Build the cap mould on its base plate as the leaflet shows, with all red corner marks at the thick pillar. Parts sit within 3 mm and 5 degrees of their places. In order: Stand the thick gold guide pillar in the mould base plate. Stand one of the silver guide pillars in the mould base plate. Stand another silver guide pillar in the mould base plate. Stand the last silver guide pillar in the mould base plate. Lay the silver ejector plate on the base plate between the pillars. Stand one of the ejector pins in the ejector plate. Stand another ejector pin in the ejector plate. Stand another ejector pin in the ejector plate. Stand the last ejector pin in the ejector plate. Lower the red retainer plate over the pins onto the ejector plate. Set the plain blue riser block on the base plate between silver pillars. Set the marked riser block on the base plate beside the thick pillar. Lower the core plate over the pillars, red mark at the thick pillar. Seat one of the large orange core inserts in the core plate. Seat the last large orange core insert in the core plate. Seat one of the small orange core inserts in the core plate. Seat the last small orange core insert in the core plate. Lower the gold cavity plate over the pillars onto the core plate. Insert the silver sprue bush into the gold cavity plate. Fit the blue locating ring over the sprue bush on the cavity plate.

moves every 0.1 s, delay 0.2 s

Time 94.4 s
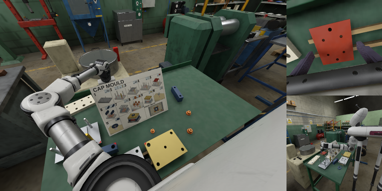C547 R442638384500600500591500542110e423566297 E474547

hold
Re501495500
Re504485502
Re507476503
R500499501e510473505
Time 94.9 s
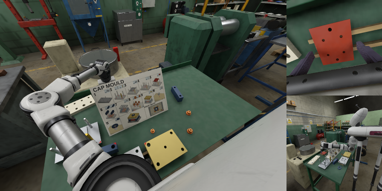C547 R442638384500600500591500542110e423564297 E474547

Re512472505
R499499500e511476504
Re506487502
R500499500
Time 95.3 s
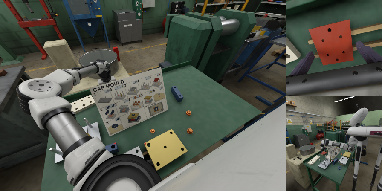C547 R442638384500600500591500542110e428553299 E474547

hold
hold
R500501500
R500507501
R499514501500500499500
